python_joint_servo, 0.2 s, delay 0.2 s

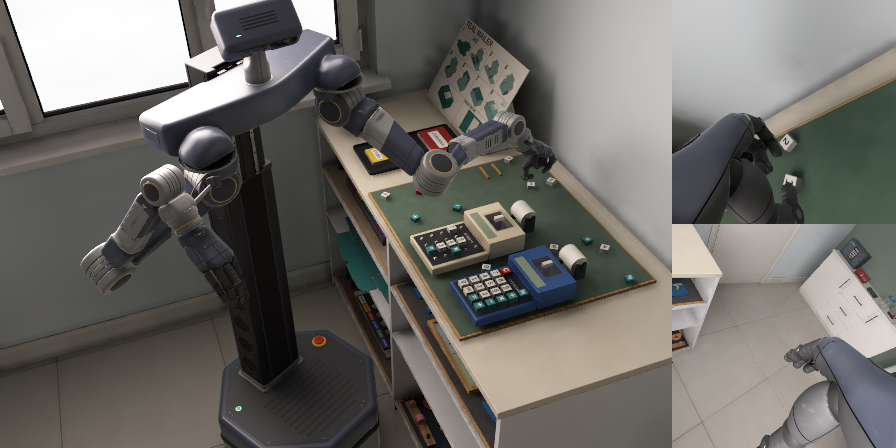R joints 104 69 -36 129 94 -109 15, 276 -364 320, 1 0 -100, 100 1 1, 96, tips 15 -12 123, 21 106 124, 4 106 125, -13 107 122, -28 104 102. L joints 13 64 84 71 -57 -51 -13, 406 656 67, -3 0 -100, -29 -96 1, 19, tips 17 -23 106, 17 -71 108, 7 -43 74, -10 -40 66, -22 -39 60. Torso joints 592. Base. Camera 1314 -1035 1406, -56 55 -62, 73 68 -7
right.servo_j([1.817, 1.196, -0.636, 2.260, 1.644, -1.895, 0.255])
right.gripper.move(0.096)
right.move_thumb(0.015, -0.012, 0.123)
right.move_index(0.021, 0.106, 0.124)
right.move_middle(0.004, 0.106, 0.125)
right.move_ring(-0.013, 0.107, 0.122)
right.move_little(-0.028, 0.104, 0.102)
left.servo_j([0.230, 1.125, 1.460, 1.243, -1.002, -0.898, -0.235])
left.gripper.move(0.019)
left.move_thumb(0.017, -0.023, 0.106)
left.move_index(0.017, -0.071, 0.108)
left.move_middle(0.007, -0.043, 0.074)
left.move_ring(-0.010, -0.040, 0.066)
left.move_little(-0.022, -0.039, 0.060)
torso.move(0.592)
base.move(0.000, 0.000, 0.000)

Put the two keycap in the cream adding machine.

right.servo_j([1.817, 1.195, -0.637, 2.259, 1.644, -1.895, 0.254])
left.servo_j([0.467, 1.123, 1.362, 0.829, -1.310, -0.798, 0.350])
left.move_thumb(0.017, -0.022, 0.106)
left.move_little(-0.021, -0.039, 0.060)
